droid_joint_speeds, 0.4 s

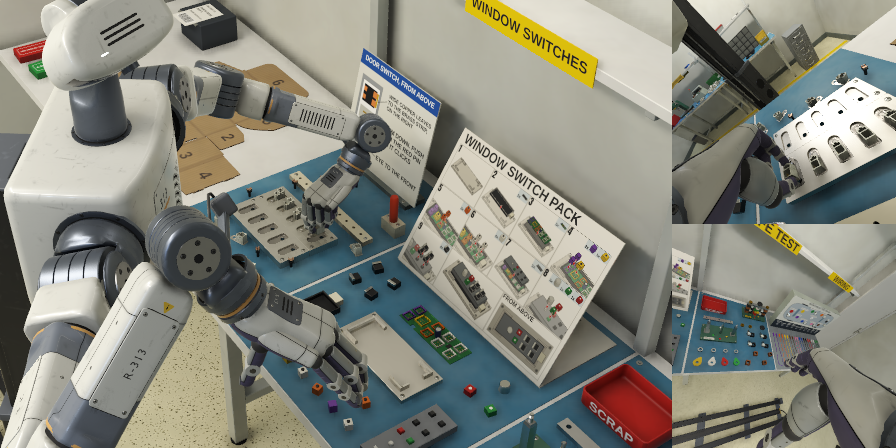R joints 15 88 39 124 98 -105 34, 349 -394 546, 0 0 -100, 100 0 0, 96, tips 15 -12 123, 21 106 124, 4 106 125, -13 107 122, -28 104 102. L joints 9 62 -23 75 89 -105 -144, 312 490 46, -6 -4 -100, 77 64 -7, 7, tips 15 -32 124, 15 -64 125, 6 -44 66, -10 -41 60, -22 -40 54. Torso joints 829. Base. Camera 423 -1175 1392, -4 78 -63, 100 5 0

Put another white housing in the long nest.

[0.00, 0.00, 0.00, 0.00, 0.00, 0.00, 0.00, 0.00, 0.000, 0.000, 0.000, 0.000, 0.000, 0.000, 0.000, 0.000, 0.000, 0.000, 0.000, 0.000, 0.000, 0.000, 0.000, 0.00, -0.02, -0.01, -0.02, -0.03, 0.03, -0.04, 1.00, 0.000, 0.000, 0.000, 0.000, 0.000, 0.000, 0.000, 0.000, 0.000, 0.000, 0.000, 0.000, 0.000, 0.000, 0.000, 0.000, 0.000, 0.000, 0.000]
